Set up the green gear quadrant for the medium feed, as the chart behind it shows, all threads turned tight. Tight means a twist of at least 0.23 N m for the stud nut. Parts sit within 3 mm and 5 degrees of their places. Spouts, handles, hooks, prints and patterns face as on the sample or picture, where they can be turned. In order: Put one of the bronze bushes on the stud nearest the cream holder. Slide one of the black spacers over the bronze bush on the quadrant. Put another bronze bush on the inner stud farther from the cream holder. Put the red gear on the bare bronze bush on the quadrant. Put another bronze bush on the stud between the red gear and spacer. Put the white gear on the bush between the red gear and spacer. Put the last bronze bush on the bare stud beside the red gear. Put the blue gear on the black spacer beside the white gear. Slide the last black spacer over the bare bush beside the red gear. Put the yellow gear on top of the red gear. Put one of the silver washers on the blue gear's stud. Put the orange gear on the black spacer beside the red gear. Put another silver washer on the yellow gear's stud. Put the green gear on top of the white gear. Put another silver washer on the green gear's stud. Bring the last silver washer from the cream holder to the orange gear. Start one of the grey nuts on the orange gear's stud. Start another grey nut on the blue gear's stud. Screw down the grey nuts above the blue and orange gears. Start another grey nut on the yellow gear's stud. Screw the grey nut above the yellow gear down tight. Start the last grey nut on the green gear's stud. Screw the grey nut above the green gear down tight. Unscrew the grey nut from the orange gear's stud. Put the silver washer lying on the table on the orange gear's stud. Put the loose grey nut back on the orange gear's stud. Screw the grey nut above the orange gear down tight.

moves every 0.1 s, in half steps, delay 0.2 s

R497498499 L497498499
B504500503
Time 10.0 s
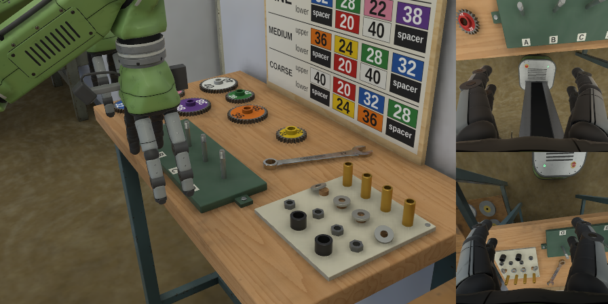C528 R475582398500600500462500593126t518426647i518574647m482574647r482426647e405547381 L443582470500600500538500407126t518574647i518426647m482426647r482574647e369539471

L497500499 B516501511
B530503521
B541504528
B544504530
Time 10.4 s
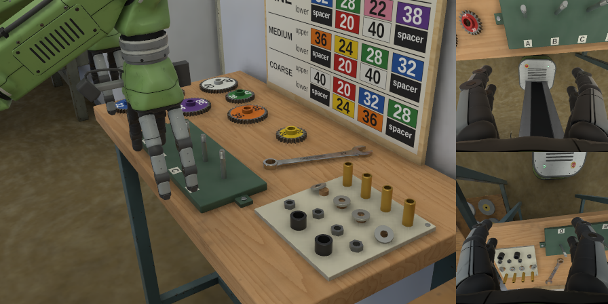C528 R479581403501600501460500592126t518426647i518574647m482574647r482426647e411547385 L445581473501600500540500408126t518574647i518426647m482426647r482574647e373539474

R510504508 B541503527
B530503520
B514501510
hold
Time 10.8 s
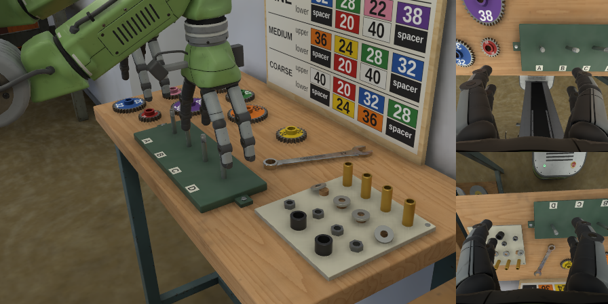C528 R498582422499600499453500588126t518426647i518574647m482574647r482426647e428547396 L459583490499600499547500412126t518574647i518426647m482426647r482574647e383539482

hold
hold
hold
hold
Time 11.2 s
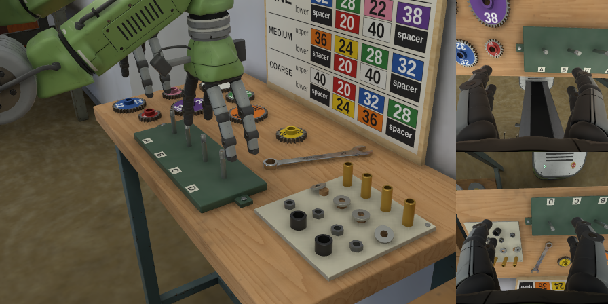C528 R494581420501600500453500588126t518426647i518574647m482574647r482426647e428546396 L455581488500600500547500412126t518574647i518426647m482426647r482574647e382539482

hold
hold
hold
hold
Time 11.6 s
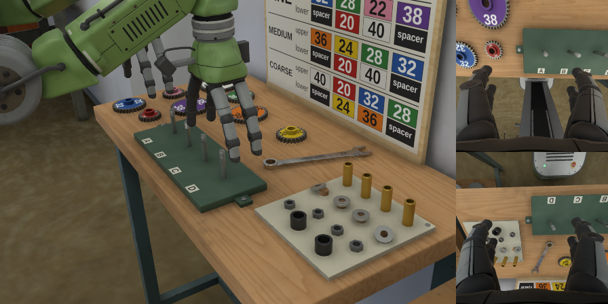C528 R497582422500600500453500588126t518426647i518574647m482574647r482426647e429547397 L458582490499600500547500412126t518574647i518426647m482426647r482574647e383539482

hold
R500500500t500505500i500495500m500495500r500505500
R507500503500498500500t500510500i500490500m500490500r500510500
R515498505500494500500t500512500i500489500m500489500r500511500
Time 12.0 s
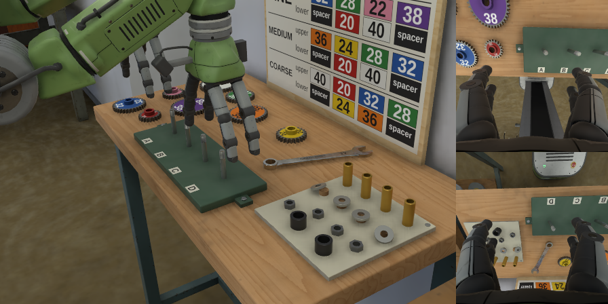C528 R496581421500600500453500588126t518427647i518573647m482573647r482427647e429547397 L457582489500600500547500412126t518574647i518426647m482426647r482574647e383539482

R522496506500492500500t500510500i500489500m500489500r500511500e517488506
R534494506500488500500t500507500i500489500m500489500r500511500
R545494508500482500500t500505500i500489500m500489500r500511500 L497498499
R561496512500476500500t500505500i500489500m500489500r500511500
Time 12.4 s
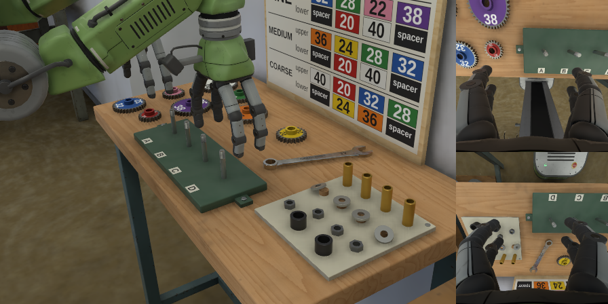C528 R501581422500600500448500585102t518441647i518559647m482559647r482441647e433545398 L457582489500600500547500412126t518574647i518426647m482426647r482574647e383539482

R573496517501472497500t500506500i500489500m500489500r500511500
R580498517501468497500t500507500i500489500m500489500r500511500
R580500517501468497500t500508500i500489500m500489500r500511500
R582502516501468497500t500508500i500489500m500489500r500511500
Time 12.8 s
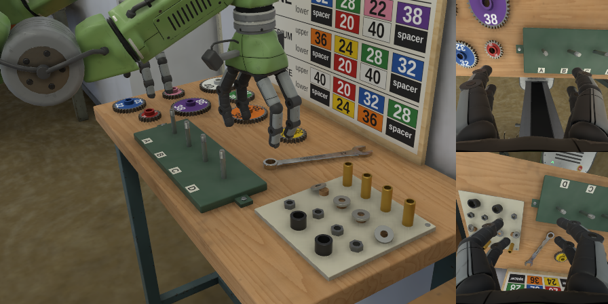C528 R515581425499600500432500574082t518448647i518546647m482546647r482454647e446542402 L457582489500600500547500412126t518574647i518426647m482426647r482574647e383539482

R580506517501468497500t500509500i500488500m500488500r500512500
R580512517501468497500t500509500i500488500m500488500r500512500
R579516518501470497500t500509500i500487500m500487500r500513500
R573520517501472497500t500511500i500488500m500488500r500512500
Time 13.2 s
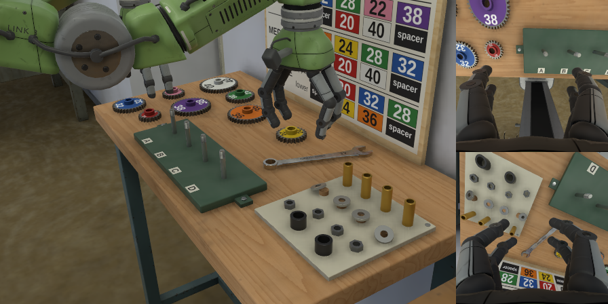C528 R532583429499600500417500556058t518458647i518533647m482533647r482467647e461540407 L457582489500600500547500412126t518574647i518426647m482426647r482574647e383539482

R564522513501476497500t500512500i500494500m500494500r500506500
R548522511501480497500t500513499i500496499m500496499r500504499
R535522507501486497500t500503499i500497499m500497499r500503499
R519522505501490497500t500503499i500492498m500492498r500508498
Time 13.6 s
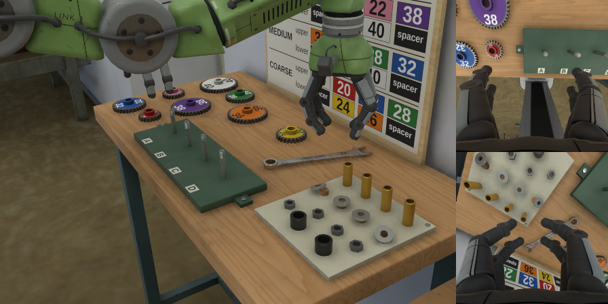C528 R546587432499600500409499541035t518472647i518522647m482522647r482478647e473537410 L457582489500600500547500412126t518574647i518426647m482426647r482574647e383539482

R508522502t500502500i500499500m500499500r500501500
R503522501t500504500
R500522500t500504501i500503501m500503501r500497501
R497518499t500501500i500499500m500499500r500501500
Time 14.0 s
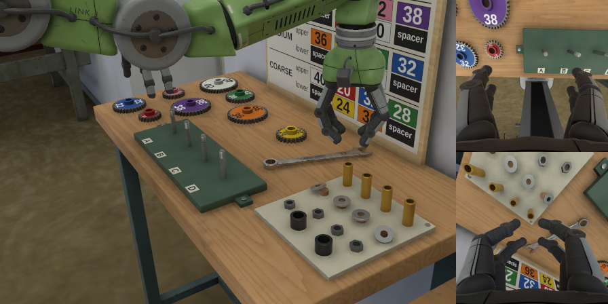C528 R549592432500600500407500537027t518476646i518519646m482519646r482481646e475537410 L457582489500600500547500412126t518574647i518426647m482426647r482574647e383539482

R497514499t500504499i500493498m500493498r500507498
R497510499t500502500i500501500m500501500r500499500
R498504501
hold
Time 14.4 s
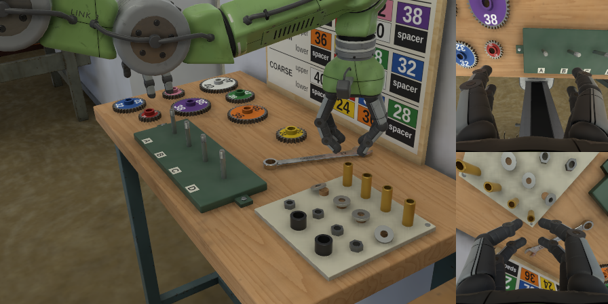C528 R549596432500600500407500537021t518479646i518516645m482516645r482484645e475539410 L457582489500600500547500412126t518574647i518426647m482426647r482574647e383539482

hold
R497498499
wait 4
R496496500
hold
hold
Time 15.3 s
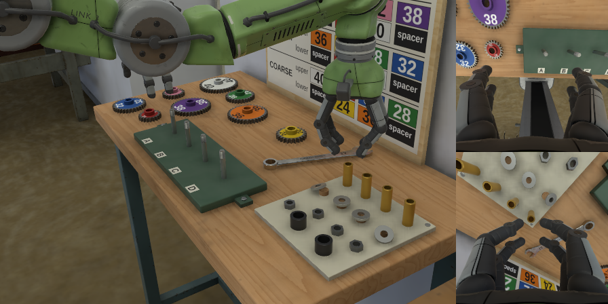C528 R549596432500600500407500537025t518479647i518521646m482521646r482479646e475539410 L457582489500600500547500412126t518574647i518426647m482426647r482574647e383539482

hold
R500506500
R501514502
R501524502
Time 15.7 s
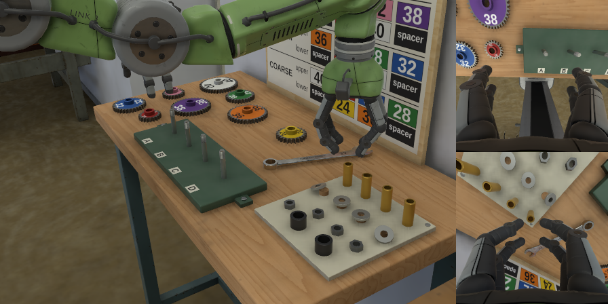C528 R549596432500600500407500537025t518479647i518521646m482521646r482479646e475539410 L457582489500600500547500412126t518574647i518426647m482426647r482574647e383539482

R499530503
R498530501
R497524499
R497516499
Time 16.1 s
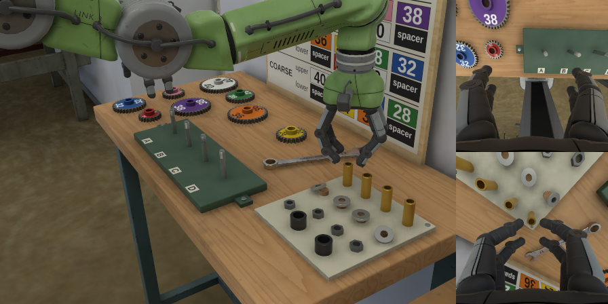C528 R550602433500600500407500537025t518479647i518521646m482521646r482479646e475540411 L457582489500600500547500412126t518574647i518426647m482426647r482574647e383539482

R497508499
R498502501
hold
hold
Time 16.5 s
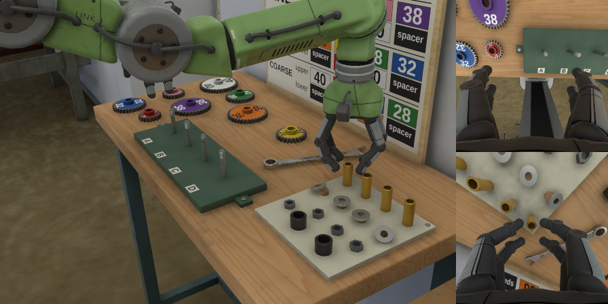C528 R550605433500600500407500537025t518479647i518521646m482521646r482479646e475541410 L457582489500600500547500412126t518574647i518426647m482426647r482574647e383539482

hold
Rt500505500i500496500m500496500r500504500
R498498501
Rt500505500i500495500m500495500r500505500
Rt500505500i500495500m500495500r500505500
Ri500495500m500495500r500505500
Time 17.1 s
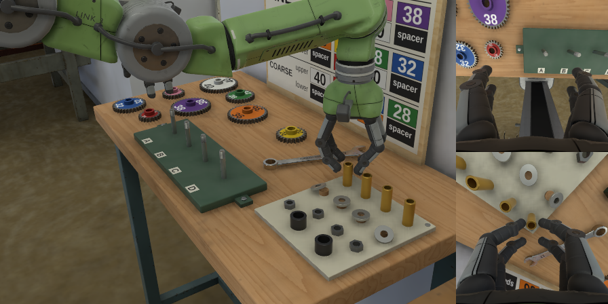C528 R550605433500600500407500537017t518484647i518517646m482517646r482483646e476541411 L457582489500600500547500412126t518574647i518426647m482426647r482574647e383539482

Rt500503499i500496499m500496499r500504499
Rt500506497i500492497m500493497r500507497
Rt500507497i500491496m500493497r500507497
R498498501t500508497i500490496m500493497r500507497
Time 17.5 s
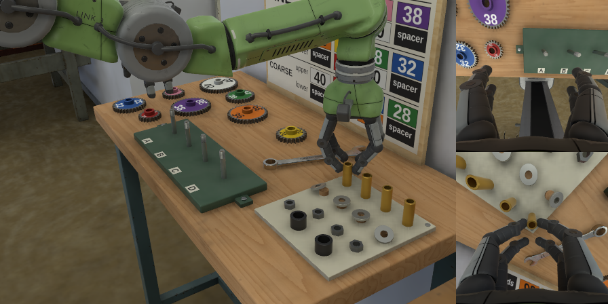C528 R550605433500600500407500537012t518486647i518515647m482512646r482488646e476541411 L457582489500600500547500412126t518574647i518426647m482426647r482574647e383539482

R498494501
R496486500
R487468501500504500500
R472452503500510500500
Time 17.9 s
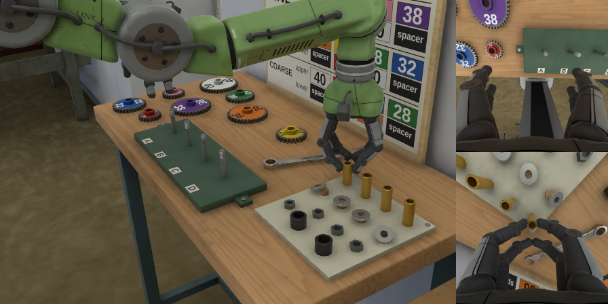C528 R550604433500600500407500537011t518487646i518514646m482507643r482493643e475541411 L457582489500600500547500412126t518574647i518426647m482426647r482574647e383539482

R443438506500522500500
R409434508498534501500
R383436512498544501500
R368446514499550503500
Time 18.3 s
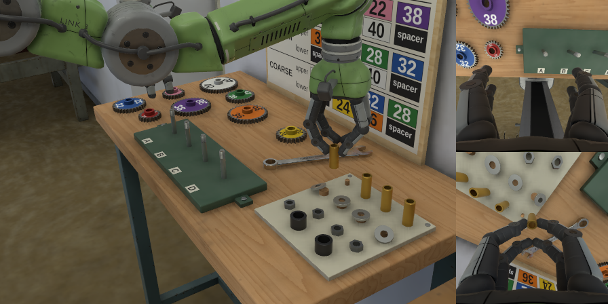C528 R539593434501600500413501550011t518487646i518514646m482507643r482493643e466543410 L457582489500600500547500412126t518574647i518426647m482426647r482574647e383539482

R361466513501554502500
R366484513499554503500
R383498512499546503500
R408504511500536504500
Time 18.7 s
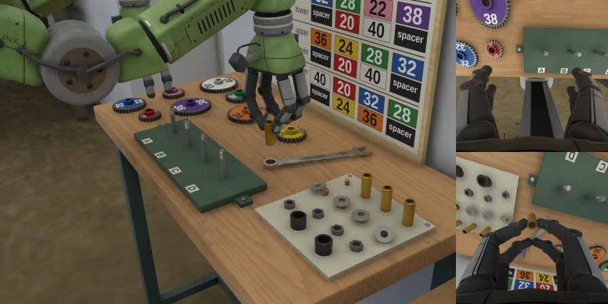C528 R512585437502600500437501578011t518487646i518514646m482507643r482493643e446547406 L457582489500600500547500412126t518574647i518426647m482426647r482574647e383539482

R442510504500522504500
R471510501499512503500
R488508500
R494506501
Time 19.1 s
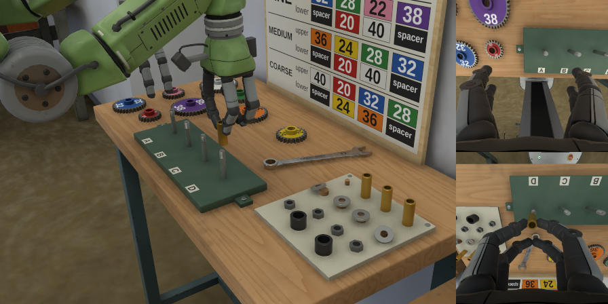C528 R499586439501600500452500588011t518487646i518514646m482507643r482493643e436550402 L457582489500600500547500412126t518574647i518426647m482426647r482574647e383539482

hold
R497502499
hold
R499502498
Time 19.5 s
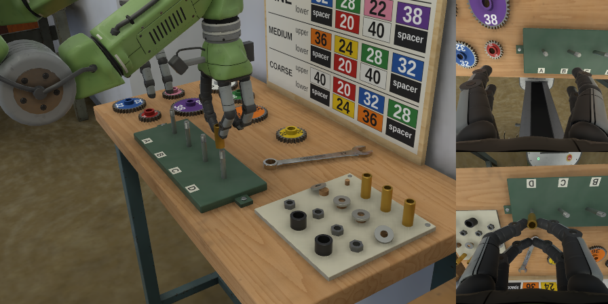C528 R499587439500600500452500588011t518487646i518514646m482507643r482493643e436550402 L457582489500600500547500412126t518574647i518426647m482426647r482574647e383539482

hold
hold
hold
R498502501501500502500
R500504500503500501500
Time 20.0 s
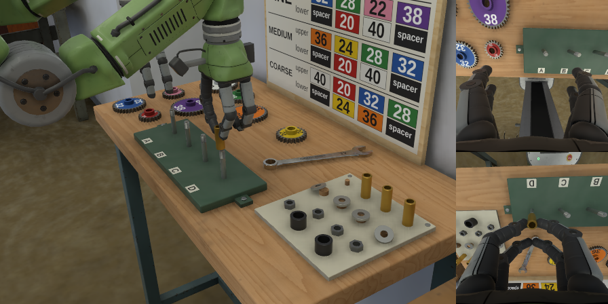C528 R499588439500600500452500588011t518487646i518514646m482507643r482493643e436550402 L457582489500600500547500412126t518574647i518426647m482426647r482574647e383539482

R500508500503500501500
R500512500e497502499
R500520500e496500498
R499530498e492504495
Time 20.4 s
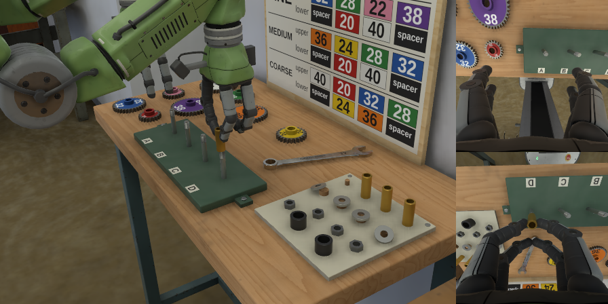C528 R499589439499600501452498588011t518487646i518514646m482507643r482493643e436551402 L457582489500600500547500412126t518574647i518426647m482426647r482574647e383539482

R497540499e492512495
R497544499
R497540499
R497532499
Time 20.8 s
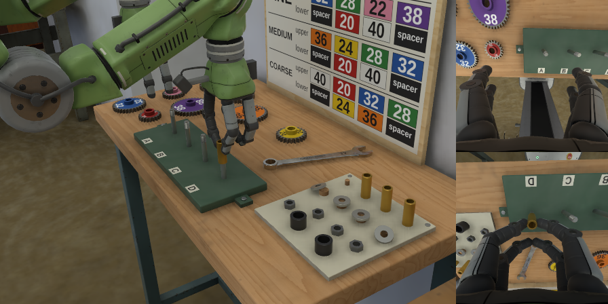C528 R499597439499600501452499588011t518487646i518514646m482507643r482493643e435553402 L457582489500600500547500412126t518574647i518426647m482426647r482574647e383539482

R497522499
R497512499
hold
R497500499
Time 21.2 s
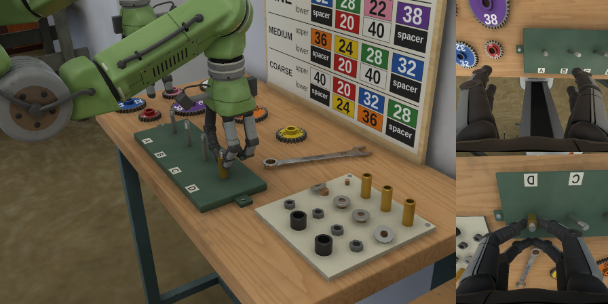C528 R499602439499600501452499588011t518487646i518514646m482507643r482493643e434555401 L457582489500600500547500412126t518574647i518426647m482426647r482574647e383539482

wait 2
Rt500505498i500492497
Rt500502499i500497499m500499500r500501500
Rt500499500i500501500m500501500r500499500
R499494498t500499500m500502500r500498500
R499474498t500498500i500502500m500502500r500498500
R501452497t500498500i500502500m500503500r500497500
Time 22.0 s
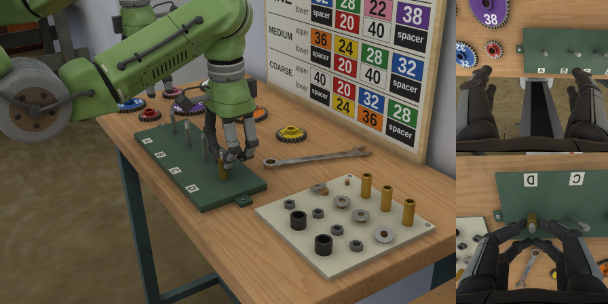C528 R499602439499600501452498588014t518486647i518516646m482508644r482492644e434555401 L457582489500600500547500412126t518574647i518426647m482426647r482574647e383539482

R508444486t500495500i500505500m500506501r500494501
R518448468i500504500m500508502r500492502
R537468441t500496500m500508502r500492502
R553488417m500507502r500493502
